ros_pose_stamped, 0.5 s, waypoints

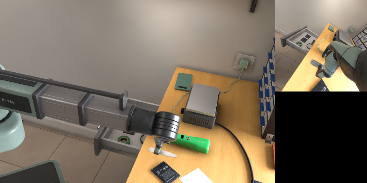R 562 -341 287, -6 7 -100, 71 71 1, 18, tips 17 24 106, 17 71 107, 6 43 75, -10 40 66. Camera 149 -920 1017, 39 72 -58, 89 -45 5
pose: {position: {x: 0.5618, y: -0.3408, z: 0.2865}, orientation: {x: -0.381, y: -0.924, z: -0.021, w: 0.039}}
gripper: {position: 0.0184}
thumb: {thumb_x: 0.0167, thumb_y: 0.0237, thumb_z: 0.1063}
index: {index_x: 0.0170, index_y: 0.0706, index_z: 0.1073}
middle: {middle_x: 0.0061, middle_y: 0.0435, middle_z: 0.0748}
ring: {ring_x: -0.0104, ring_y: 0.0402, ring_z: 0.0661}

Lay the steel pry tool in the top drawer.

pose: {position: {x: 0.5622, y: -0.3412, z: 0.2511}, orientation: {x: -0.381, y: -0.923, z: -0.020, w: 0.040}}
gripper: {position: 0.0183}
thumb: {thumb_x: 0.0168, thumb_y: 0.0240, thumb_z: 0.1063}
middle: {middle_x: 0.0061, middle_y: 0.0434, middle_z: 0.0748}
ring: {ring_x: -0.0104, ring_y: 0.0402, ring_z: 0.0660}
